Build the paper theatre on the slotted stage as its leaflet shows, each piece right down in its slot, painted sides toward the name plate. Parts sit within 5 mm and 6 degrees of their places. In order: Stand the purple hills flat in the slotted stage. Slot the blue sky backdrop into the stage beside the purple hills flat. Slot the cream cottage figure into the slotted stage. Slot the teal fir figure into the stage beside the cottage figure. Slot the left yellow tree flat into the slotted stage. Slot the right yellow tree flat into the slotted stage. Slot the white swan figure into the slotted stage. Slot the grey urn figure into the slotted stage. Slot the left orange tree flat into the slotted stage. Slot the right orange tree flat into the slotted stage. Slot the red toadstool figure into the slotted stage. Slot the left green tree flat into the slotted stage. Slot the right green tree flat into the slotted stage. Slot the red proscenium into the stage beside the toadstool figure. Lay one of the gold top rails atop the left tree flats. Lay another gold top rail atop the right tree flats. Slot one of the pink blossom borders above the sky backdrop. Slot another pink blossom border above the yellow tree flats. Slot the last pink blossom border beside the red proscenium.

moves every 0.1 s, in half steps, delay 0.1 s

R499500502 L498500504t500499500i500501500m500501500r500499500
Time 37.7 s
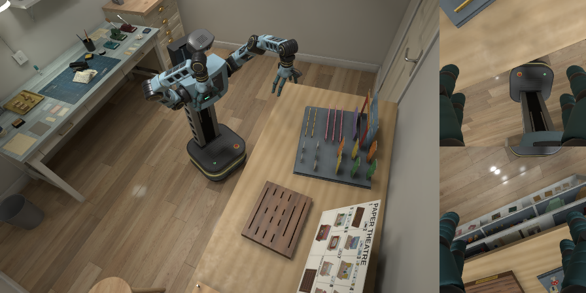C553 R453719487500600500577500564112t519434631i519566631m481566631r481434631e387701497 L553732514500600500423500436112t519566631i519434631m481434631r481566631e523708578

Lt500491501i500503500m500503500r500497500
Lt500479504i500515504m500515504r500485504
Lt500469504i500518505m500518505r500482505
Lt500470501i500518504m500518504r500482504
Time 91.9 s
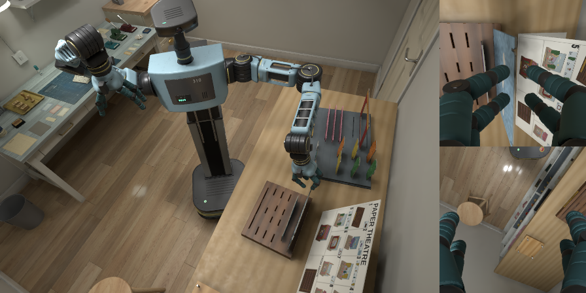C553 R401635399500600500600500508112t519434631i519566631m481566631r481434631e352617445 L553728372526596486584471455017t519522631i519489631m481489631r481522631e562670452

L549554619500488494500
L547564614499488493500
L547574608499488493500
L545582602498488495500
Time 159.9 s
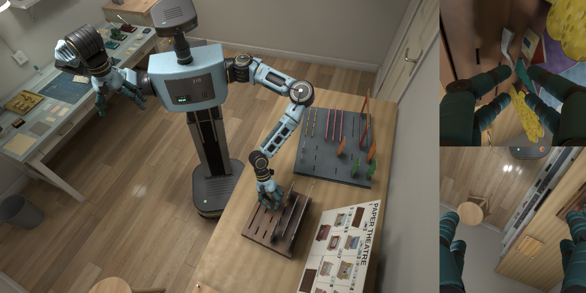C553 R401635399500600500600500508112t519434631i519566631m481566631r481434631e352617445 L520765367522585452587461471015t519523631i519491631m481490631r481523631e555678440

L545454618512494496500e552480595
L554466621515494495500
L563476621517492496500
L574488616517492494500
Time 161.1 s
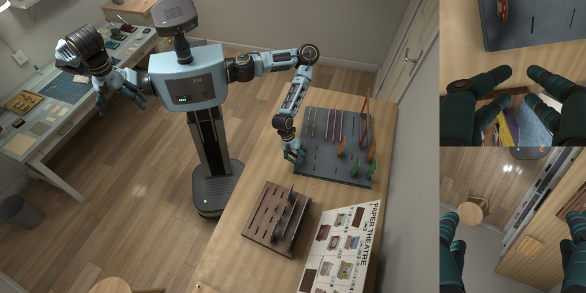C553 R401635399500600500600500508112t519434631i519566631m481566631r481434631e352617445 L555760420533592477587461470015t519523631i519492631m481490631r481523631e567677495

L548530615513494494500
L536534599510496496500
L524540579508496497500e488482530
L515540554e497482501
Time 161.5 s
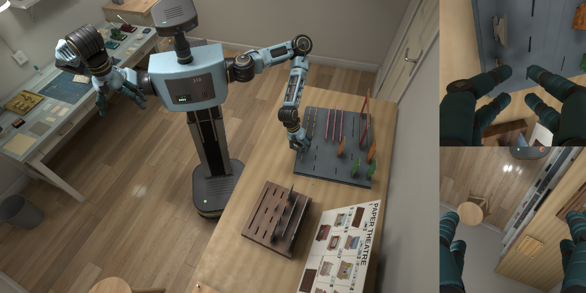C553 R401635399500600500600500508112t519434631i519566631m481566631r481434631e352617445 L564765438536592484587461471015t519523631i519492631m481490631r481523631e562674510

L507536531505498498500e509486482
L501524513e511492479
L498514506
L497504503500500500500
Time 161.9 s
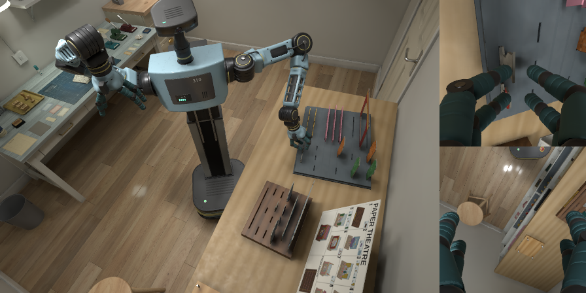C553 R401635399500600500600500508112t519434631i519566631m481566631r481434631e352617445 L567771445537592487587461471015t519523631i519492631m481490631r481523631e563672509

hold
hold
hold
hold
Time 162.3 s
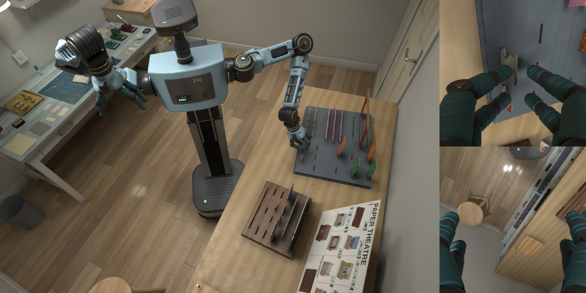C553 R401635399500600500600500508112t519434631i519566631m481566631r481434631e352617445 L566772445537592487587461471015t519523631i519492631m481490631r481523631e563672508

hold
hold
L497500501
hold
hold
L497498501
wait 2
L499510502e505498483
L499522502e511496468
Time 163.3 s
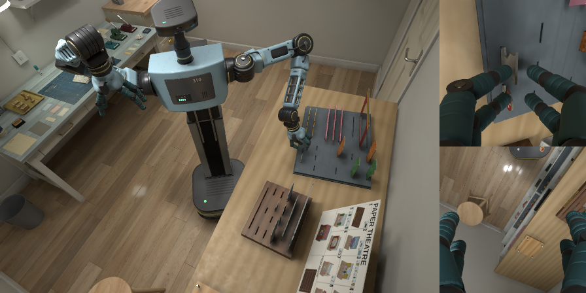C553 R401635399500600500600500508112t519434631i519566631m481566631r481434631e352617445 L566772445537592487587461470015t519523631i519492631m481490631r481523631e563672508

L499534502
L498534499
L497526501
hold
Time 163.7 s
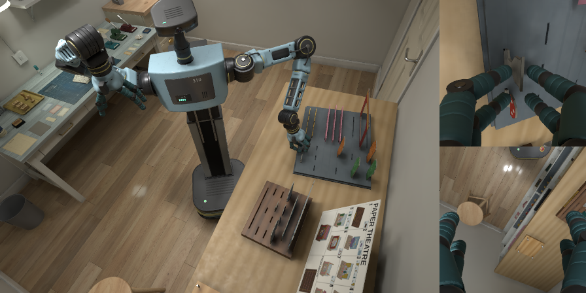C553 R401635399500600500600500508112t519434631i519566631m481566631r481434631e352617445 L566776445537592487587461471015t519523631i519492631m481490631r481523631e565672503

hold
hold
hold
hold
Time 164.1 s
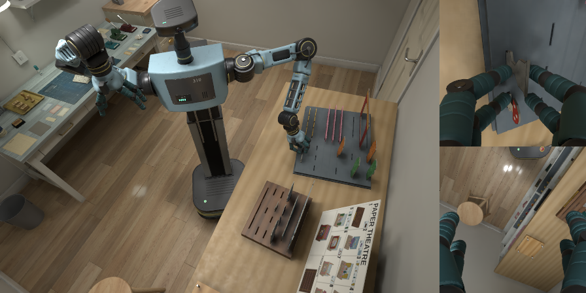C553 R401635399500600500600500508112t519434631i519566631m481566631r481434631e352617445 L566778445537592487587461471015t519523631i519492631m481490631r481523631e566673501

Lt500494500i500507497
hold
Li500507497
Li500505497
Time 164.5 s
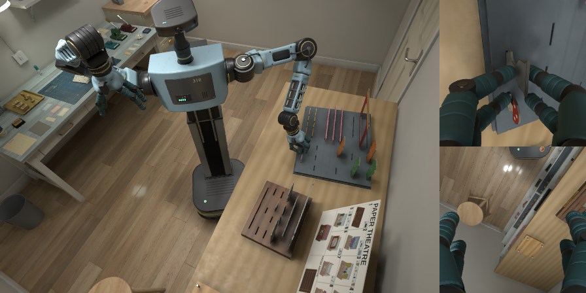C553 R401635399500600500600500508112t519434631i519566631m481566631r481434631e352617445 L566778445537592487587461470005t519518631i519497629m481490631r481523631e566673501

hold
Li500503498
Li500504498
Lt500499499i500505497
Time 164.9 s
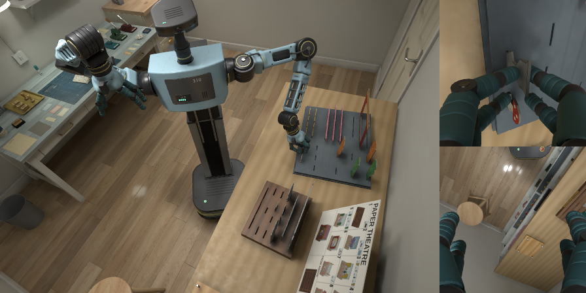C553 R401635399500600500600500508112t519434631i519566631m481566631r481434631e352617445 L566778445537592487587461470001t519517631i519500627m481490631r481523631e566673501

Li500505497
Lt500498499
hold
Lt500497500
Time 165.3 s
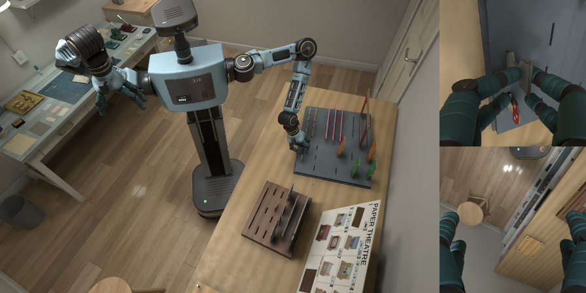C553 R401635399500600500600500508112t519434631i519566631m481566631r481434631e352617445 L566778445537592487587461470000t519517631i519502626m481490631r481523631e566673501

Lt500496500
hold
L497494501
L497488501
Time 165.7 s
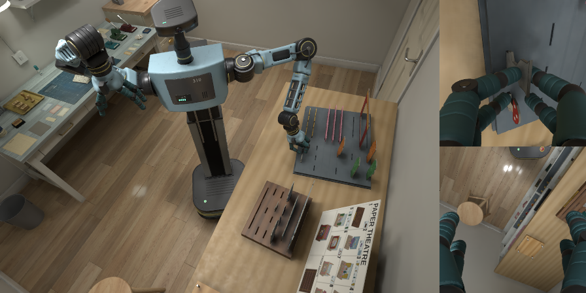C553 R401635399500600500600500508112t519434631i519566631m481566631r481434631e352617445 L566778445537592487587461470000t519516632i519501626m481490631r481523631e566673501

L499480502
L499472502
L499466502
L497464501
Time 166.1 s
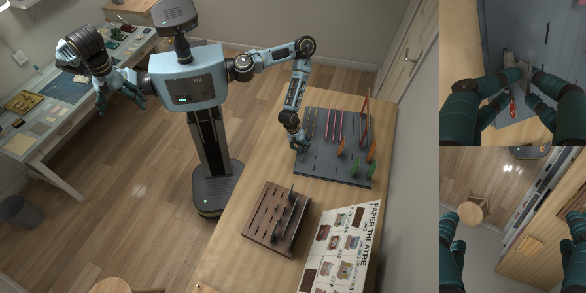C553 R401635399500600500600500508112t519434631i519566631m481566631r481434631e352617445 L566775445537592487587461470000t519516632i519501626m481490631r481523631e565672503

L497470501
hold
hold
hold
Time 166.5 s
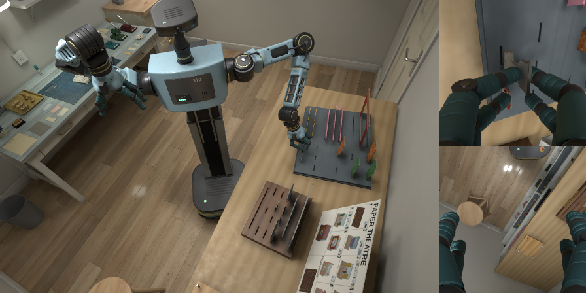C553 R401635399500600500600500508112t519434631i519566631m481566631r481434631e352617445 L566771445537592487587461471000t519516632i519501626m481490631r481523631e564670506

hold
L486498492
L472498480
L453496462
L439496447500502500500
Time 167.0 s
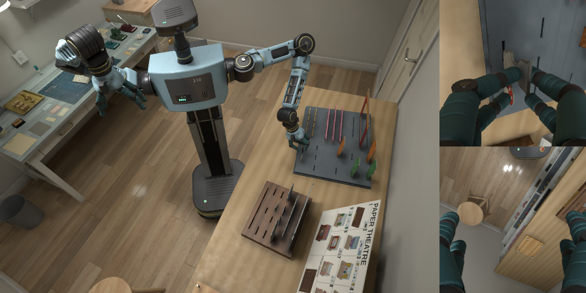C553 R401635399500600500600500508112t519434631i519566631m481566631r481434631e352617445 L564771443537592487587461471000t519516632i519501626m481490631r481523631e564671505

L425494431501504498500
L414490420499506497500
L409486409498506499500
L407484404498506499500
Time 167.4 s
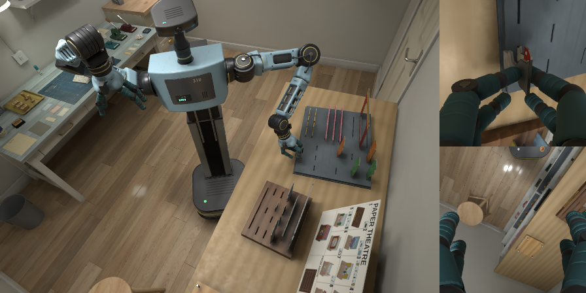C553 R401635399500600500600500508112t519434631i519566631m481566631r481434631e352617445 L552770431537592487586460469000t519516632i519501626m481490631r481523631e568675492

L409480400500506500500
L412478397498508499500
L415476396498508499500
L417474395498508499500e461510372
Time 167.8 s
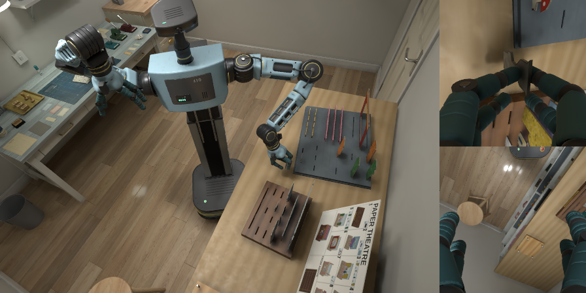C553 R401635399500600500600500508112t519434631i519566631m481566631r481434631e352617445 L538767415537592485585460466000t519516632i519501626m481490631r481523631e567680470

L419474392498508499500
L421472390498508499500
L424474389498508499500
L428476389498508499500
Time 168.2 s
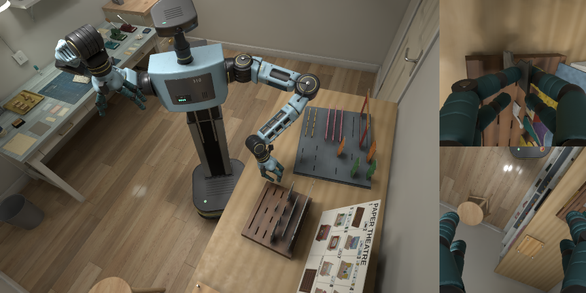C553 R401635399500600500600500508112t519434631i519566631m481566631r481434631e352617445 L525763396538591483583459462000t519516632i519501626m481490631r481523631e561681450

L433478384498508499500
L438482382498508499500
L450490378
L463500377498506499500
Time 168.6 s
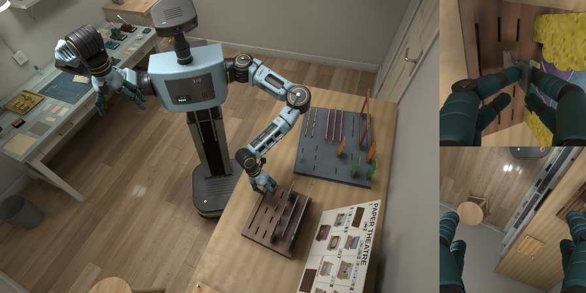C553 R401635399500600500600500508112t519434631i519566631m481566631r481434631e352617445 L514760377538591482581458459000t519516632i519501626m481490631r481523631e550683435

L483516383497506501500e425510441
L501530397e434514456
L512540423496504500500e447522470
L516546450496504498500
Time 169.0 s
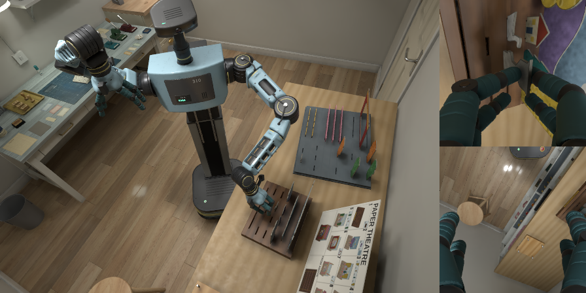C553 R400635399500600500600500508112t519434631i519566631m481566631r481434631e352617445 L511763358537591481580459457000t519516632i519501626m481490631r481523631e537684425

L514542476
L510534491
L507520499
hold
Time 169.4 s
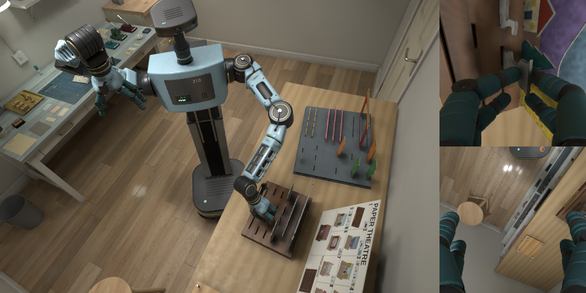C553 R401635399500600500600500508112t519434631i519566631m481566631r481434631e352617445 L513770353537591480579458456000t519516632i519501626m481490631r481523631e532688422

hold
hold
L501500503
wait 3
L503498503
hold
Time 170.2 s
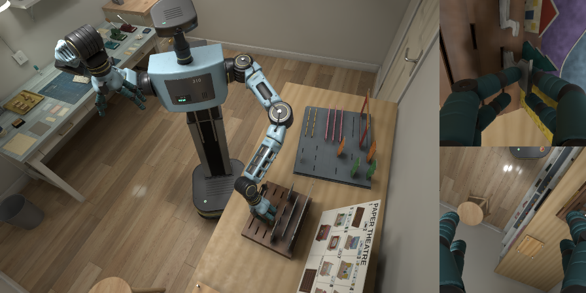C553 R401635399500600500600500508112t519434631i519566631m481566631r481434631e352617445 L513770353537591479579458456000t519516632i519501626m481490631r481523631e532689422

hold
hold
L499502502
L498506504
L498508504
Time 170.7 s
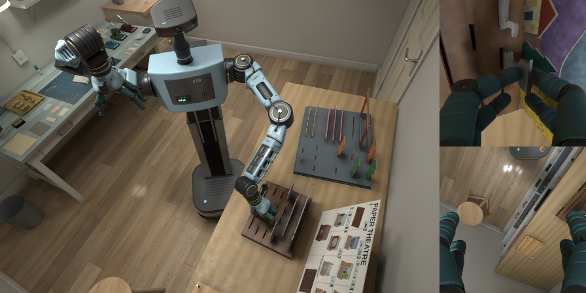C553 R401635399500600500600500508112t519434631i519566631m481566631r481434631e352617445 L513771353537591479579458456000t519516632i519501626m481490631r481523631e532689423

L499510502
L499510502
L499512502
L498512504
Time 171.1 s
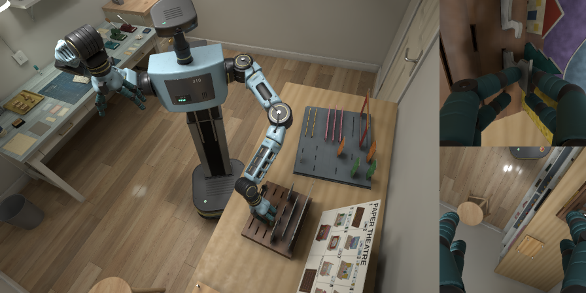C553 R401635399500600500600500508112t519434631i519566631m481566631r481434631e352617445 L513772353537591479579458456000t519516632i519501626m481490631r481523631e531690422

L501514503
L501514503
L501514503
L499514502499502497500
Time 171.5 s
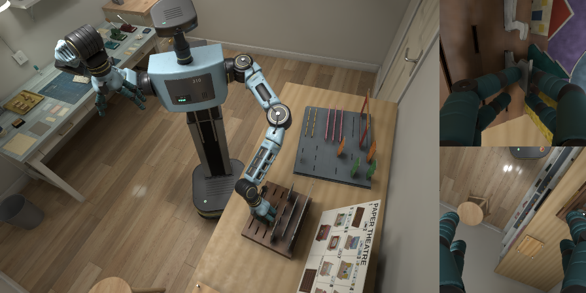C553 R401635399500600500600500508112t519434631i519566631m481566631r481434631e352617445 L513775353537591480579458456000t519516632i519501626m481490631r481523631e531691422

L499512502
L498508504
L498504504
hold
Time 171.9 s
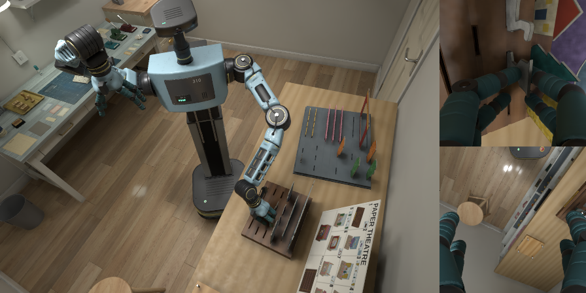C553 R401635399500600500600500508112t519434631i519566631m481566631r481434631e352617445 L513777353538590479578456456000t519516632i519501626m481490631r481523631e529692422

hold
hold
Lt500506499i500493503
Lt500505499
Lt500504498
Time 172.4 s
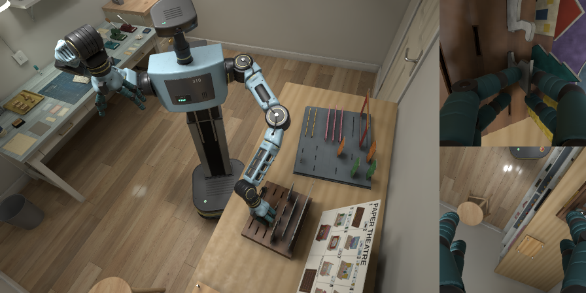C553 R401635399500600500600500508112t519434631i519566631m481566631r481434631e352617445 L513777353538590479578456456000t519517631i519501626m481490631r481523631e529692422

Lt500505500i500494503
Lt500503501
Lt500501501i500496502
hold
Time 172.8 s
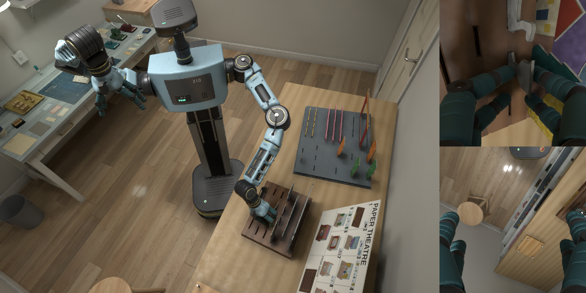C553 R401635399500600500600500508112t519434631i519566631m481566631r481434631e352617445 L513777353538590479578456456015t519524631i519493630m481490631r481523631e529692422

Li500498501
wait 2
L501486503
L501472503
L500452506
L498436516
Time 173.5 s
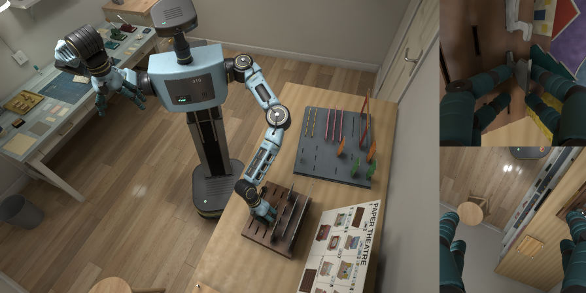C553 R401635399500600500600500508112t519434631i519566631m481566631r481434631e352617445 L513776353538590479578456456016t519523631i519491631m481490631r481523631e530692422

L501422539502498501500
L507416563501496503500
L523418587
L541424601502496501500
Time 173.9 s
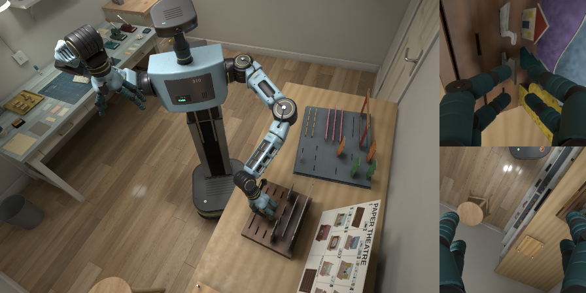C553 R400635399500600500600500508112t519434631i519566631m481566631r481434631e352617445 L513764358538590479579457456016t519523631i519491631m481490631r481523631e537686425

L560434607502494501500
L574444605504494502500e585464588
L587452600504494502500e580468600
L597458596504494502500e574470610
